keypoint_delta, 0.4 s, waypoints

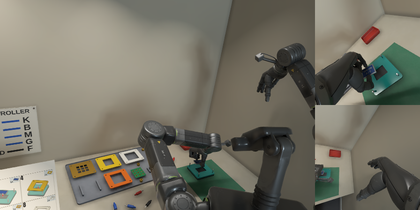R 500 306 945, 0 100 0, 14 0 99, 96, tips 15 -12 123, 21 106 124, 4 106 125, -13 107 122, -28 104 102. L 291 737 996, 0 100 0, 33 0 -95, 16, tips 17 -25 107, 18 -67 108, 6 -44 65, -10 -41 57, -22 -42 52. Base. Camera 1599, 4 39 92, 99 -10 0

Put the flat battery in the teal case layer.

R499500501501499498499500499 L522523501497499517502499487t500498499i501505498m500500501r501501500l500500500 B499500500
